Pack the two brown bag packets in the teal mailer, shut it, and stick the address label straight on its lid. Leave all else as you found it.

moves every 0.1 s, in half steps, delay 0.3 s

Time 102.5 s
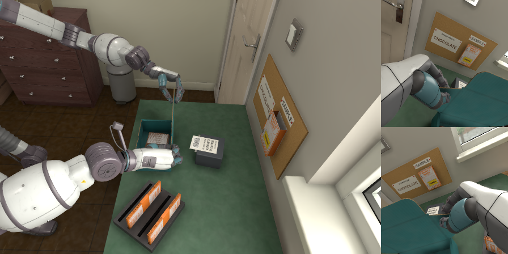C546 R493661377528557577594500466000t522548653i530567654m506571654e354640285 L494661449529557423406501465001t522456652i530436653m506433654e356642541

R474502512500536500500 L474502488500464500500
R474502516500540500500e465578570 L474504484500460500500e465578426
R476504520500540500500 L478504480500460500500
R478504526502540500500 L480504476500460500500
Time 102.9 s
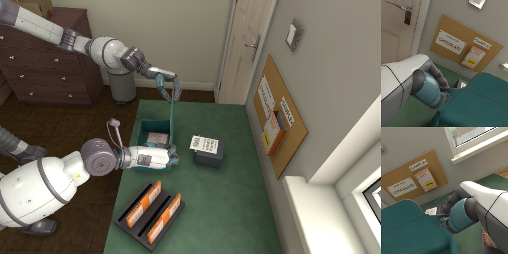C546 R491661377536557573590500456000t522548653i530566654m505571654e350648289 L492661449537558427411500455000t521455652i530436653m505433655e351649536

R480504530502540500500 L480504470498460500500
R480504536500540498500 L480504464498460500500t501495499i500503499e487556396
R480506540500538498500 L480506458500460500500i500505498e493548394
R476508546502538498500 L478508454500462498500i500505498m501502499e493542392
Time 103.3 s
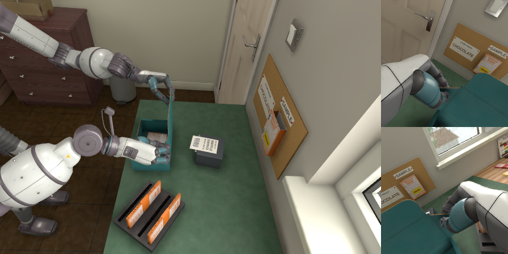C546 R487661378555557561574500433000t521550652i530567654m505572655e343662304 L487661447556558440426501432000t521454652i530436654m505433655e344664521

R472514548502536496500 L474514450500466496500e485538398
R462524540500522492500 L462524460500478492500e467530436
R454534526500508490500t499506498i499490497e450522518 L454534472500492490500t499493498
R452544514500498490500t499508498e440518489 L452546484500502490500
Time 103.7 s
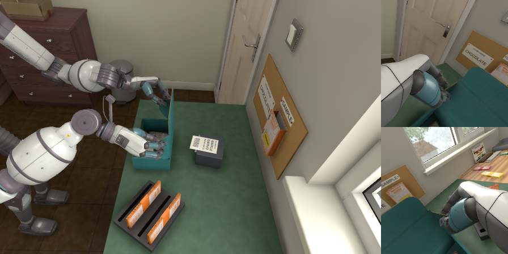C546 R483661383570556544553499416000t522550652i530570655m506569654e340673324 L484661442571556457448500415000t523455653i530432655m506436654e342674501

R458552508500494490500e438514481 L456552490500506492500
R464560504498492492500e440510475 L462560496502510492500
R470562500498490492500e444506471 L470562498502510492500
R476564498500490492500e448504473 L476562500502510492500
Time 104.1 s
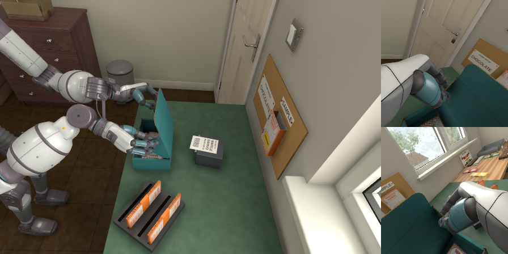C546 R474665386579550536543496410002t523548653i531573656m506568653e331678331 L475665439580550466458504409003t522455653i531427656m506434654e332679495

R478560498500490490500e452502478 L478560500500510492500
R484552500500492492500e464500486 L482552500500508492500
R488540502498494496500 L488542498500506494500
R494524502 L494526494t504492497i499507497
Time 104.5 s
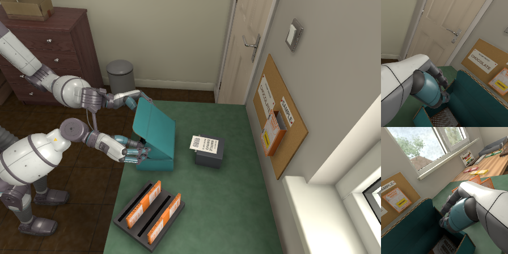C546 R467676385581544538546492412001t521548653i531572656m506568653e319680326 L468676440582544463455508411003t520455653i531429655m506435654e321681500

R498516504
R500514504
Rt502511496
Rt502508497i499492498 L500516496t503493498i499505499m499501500
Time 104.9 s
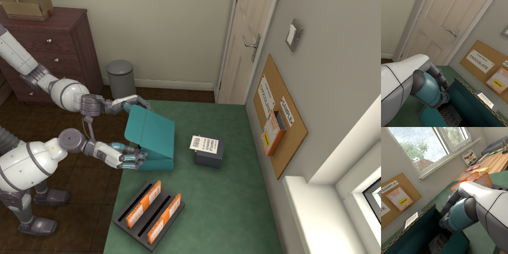C546 R465682385582540541548488413002t521547654i531572656m506568653e313680324 L466681440583539460453511412003t520456653i531430655m507435654e315681501

R502508504t500503499i500497499 L500514496t501498500i500502500m500501500
R502506502t500499500i500500499 L500512496t500501500i501500500m500499500
R502504502i500501500m500501500 L500508498i500500499
R502502500t500499500m500502500 L502506498t500501500i500499500m500499500
R502500500t500499500i500501500 L502502500t500501500i500499500m500499500
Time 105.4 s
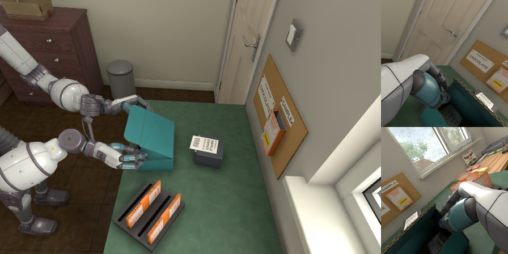C546 R464682385582540541549488413003t521547654i531572656m506568653e313681324 L465681440583539460453511413004t520457653i530429655m507435654e315681502

R502498500t500497500i500503500m500504500 L500500500t500503500i500497500m500496500
R500496498t500492499i499506499m500507500 L500498500t500504500i500495499m500494500
R498494498t500493500i499506499m500507501 L498496500t500502500
R484494498t500496500i499502499 L480494502i500498500m500499500
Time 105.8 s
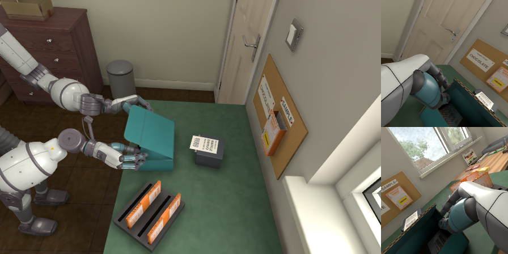C546 R464682385581541541549489414007t521545654i531574656m506570653e313680324 L465681440582540460452511413007t520458653i531428655m507434653e315681502

R466494498i500499500e474498486 L458492506502502502500m500499500e470496522
R446490499498498500500e462496476 L446486525504510502500t501500500m499496500e463482560
R440480499494496500500t500501500e462492468 L450478546506518504500i499500500m499495501e469464600
R448470503486492504500i500499500e478486458 L471478566510526506500e489438636
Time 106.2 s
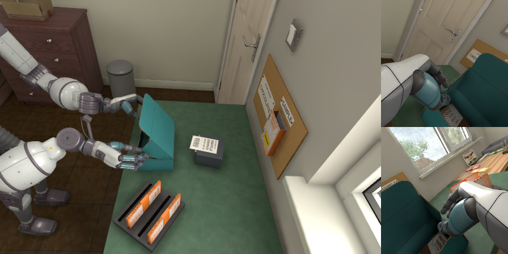C546 R463681385581541541549489414020t521538653i530579655m506577654e312680323 L463681441582541460452510413014t520461653i531423654m507429653e314681503

R462458506478486506500e501478448 L497476572512534508500e517416654
R470454510476484508500e517474444 L537480560514538510500e555404639
R474456510476482508500 L568488537514538510500m500499500e587406611
R480452510474482508500 L590490519514538510500e611406583
